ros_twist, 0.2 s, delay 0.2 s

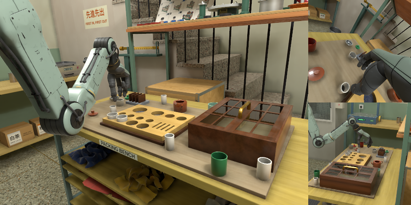R 599 141 102, -1 -1 -100, 96 27 -1, 64, tips 19 14 149, 30 98 150, 8 97 150, -13 48 80. Base. Camera -151 -499 351, 82 49 -29, 50 -87 -5

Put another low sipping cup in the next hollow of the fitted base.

twist: {linear: {x: 0.163, y: 0.141, z: -0.028}, angular: {x: 0.00, y: 0.01, z: 0.43}}
gripper: {position: 0.065}
thumb: {thumb_x: 0.000, thumb_y: 0.000, thumb_z: 0.000}
index: {index_x: 0.000, index_y: 0.000, index_z: 0.000}
middle: {middle_x: 0.000, middle_y: 0.000, middle_z: 0.000}
ring: {ring_x: 0.000, ring_y: 0.000, ring_z: 0.000}
cmd_vel: {linear: {x: 0.000, y: 0.000}, angular: {z: 0.00}}
